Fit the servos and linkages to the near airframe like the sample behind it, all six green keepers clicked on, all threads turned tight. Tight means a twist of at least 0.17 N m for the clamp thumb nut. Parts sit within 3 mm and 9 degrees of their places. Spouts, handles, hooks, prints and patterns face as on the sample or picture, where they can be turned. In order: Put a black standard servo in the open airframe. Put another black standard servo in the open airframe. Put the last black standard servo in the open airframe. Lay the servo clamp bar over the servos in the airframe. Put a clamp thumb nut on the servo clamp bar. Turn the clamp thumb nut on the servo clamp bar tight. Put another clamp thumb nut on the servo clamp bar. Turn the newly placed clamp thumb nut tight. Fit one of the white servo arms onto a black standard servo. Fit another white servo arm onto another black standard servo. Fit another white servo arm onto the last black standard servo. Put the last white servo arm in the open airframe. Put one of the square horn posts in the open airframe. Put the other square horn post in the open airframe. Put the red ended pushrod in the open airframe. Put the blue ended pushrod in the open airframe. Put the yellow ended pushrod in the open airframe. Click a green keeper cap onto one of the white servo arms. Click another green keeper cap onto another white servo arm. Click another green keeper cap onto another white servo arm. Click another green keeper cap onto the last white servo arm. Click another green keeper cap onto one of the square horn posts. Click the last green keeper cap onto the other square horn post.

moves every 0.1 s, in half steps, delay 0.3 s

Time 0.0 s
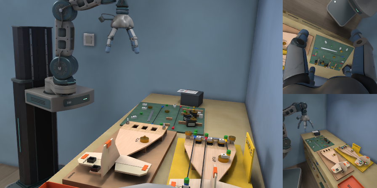C514 R477528589500600500561500579160t500407658i593500658m500593658r407500658e409487595

hold
R500494500
R500480500e500482500
R500464500e500464500
R500456500e500456500
R500460500e500458500
R500470500e497464500
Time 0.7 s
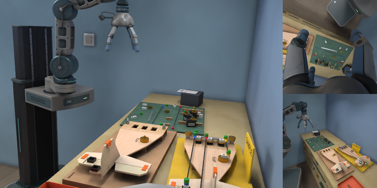C514 R477525589500600500561500579160t500407658i593500658m500593658r407500658e410486595

R500486500e497480500
hold
hold
hold
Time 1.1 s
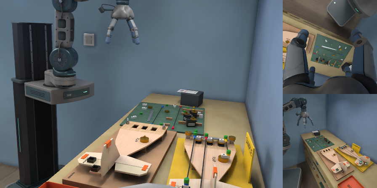C514 R477517589500600500561500579160t500407658i593500658m500593658r407500658e409477595

hold
B500500499
B500500493
B499500481
R499500498 B499500467
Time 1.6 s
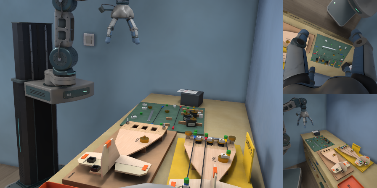C514 R477518589500600500561500579160t500407658i593500658m500593658r407500658e409476595

B499500455
B498500445
R499500498 B498500437
B498500431
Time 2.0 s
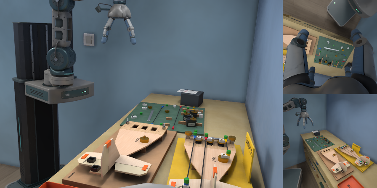C514 R473518583500600500567500574160t500407658i593500658m500593658r407500658e407476594

B497500428
B497500427
R498498501 B498500429
B498500433
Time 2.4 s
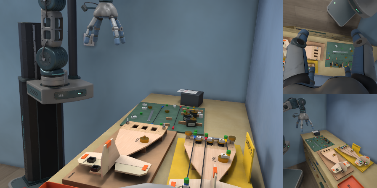C514 R458518565500600500580500560160t500407658i593500658m500593658r407500658e396476589

B498500439
B498500448
B498500459
B499500472
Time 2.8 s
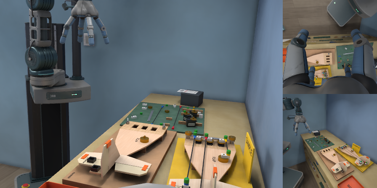C514 R439518549500600500591500541160t500407658i593500658m500593658r407500658e384476586

R501500502 B500500485
R504500502 B503500495
B514500498
B529500496
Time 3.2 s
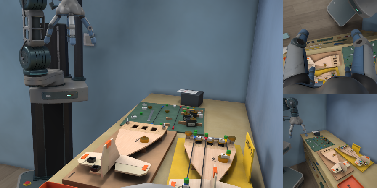C514 R428517543500600500595500530160t500407658i593500658m500593658r407500658e376476586

B542500493
B550500492
B551500491
B546500491
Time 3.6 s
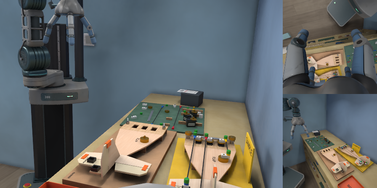C514 R429517534500600500596500529160t500407658i593500658m500593658r407500658e377476580

B536500493
B522500496
B508500500
B502500508
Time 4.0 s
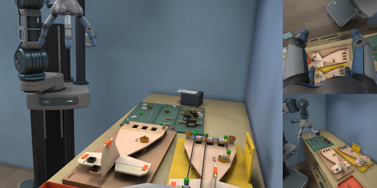C514 R433518512500600500596500527160t500407658i593500658m500593658r407500658e382476559

B502500518
B505500529
B508500538
B510500546
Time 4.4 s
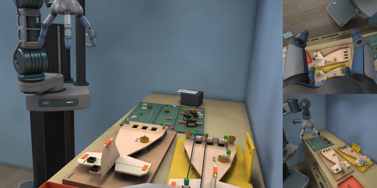C514 R435517509500600500596500527160t500407658i593500658m500593658r407500658e383476553

R503500500 B511500554
B512501561
B513501566
B515501570
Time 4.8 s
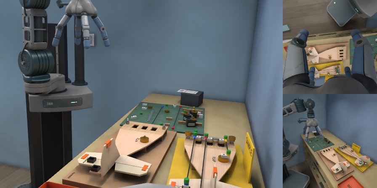C514 R448518512500600500592500539160t500407658i593500658m500593658r407500658e390476551

B516501574
B516501577
B516501578
B516501578
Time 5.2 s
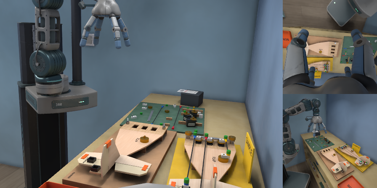C514 R470517523500600500582500558160t500407658i593500658m500593658r407500658e405476548

B516501577
B515501574
B514501570
B513501564
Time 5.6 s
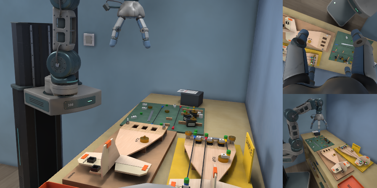C514 R491518539500600500566500576160t500407658i593500658m500593658r407500658e422476548

B512501558
B511501550
B509501542
R499500498 B507501533
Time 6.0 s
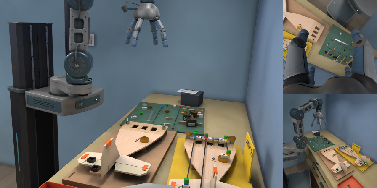C514 R506518558500600500548500588160t500407658i593500658m500593658r407500658e437476552

B505501524
B503501514
R500500497
hold
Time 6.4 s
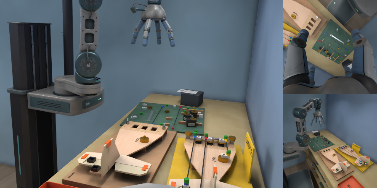C514 R513518570500600500537500593160t500407658i593500658m500593658r407500658e446476556

hold
hold
B500500500
Ri503500499r497500499
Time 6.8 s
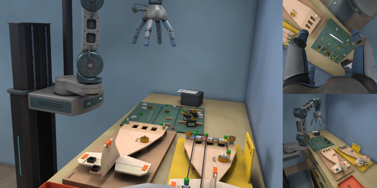C514 R514518571500600500535500594160t500407658i593500658m500593658r407500658e447476557

Ri511500495r489500495
Ri518500490r482500490
Ri523500486r477500486
Ri515500490r485500490
Ri514500490r486500490
Ri509500492r491500492
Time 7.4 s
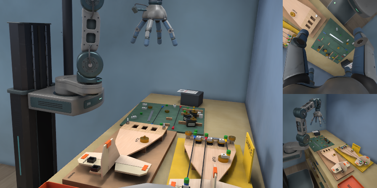C514 R514518571500600500535500594160t500407658i602500654m500593658r398500654e447476557

hold
Rt500501500m500499500
R503488500t500512500m500488500
R507468502500502500500
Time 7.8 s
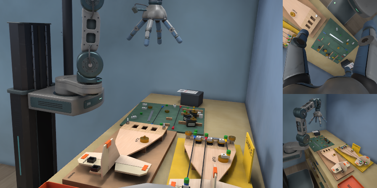C514 R514518571500600500535500594160t500407658i621500641m500593658r379500641e447476557

R522482509500508500500t500511499m500489499
R541522514500514500500t500511499m500490499
R552552518500520500500t500512500m500489500
R549562518500522500500t500513500m500488500
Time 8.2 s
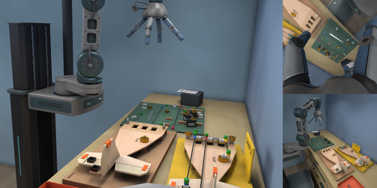C514 R515514571500600500536500593149t500416658i624500638m500584658r376500638e449476558

R543564517500520500500t500513500m500488500
R543566517499520498500t500512500m500488500
R545568516499520498500t500512500m500488500
R545566516502520499500t500512500m500488500
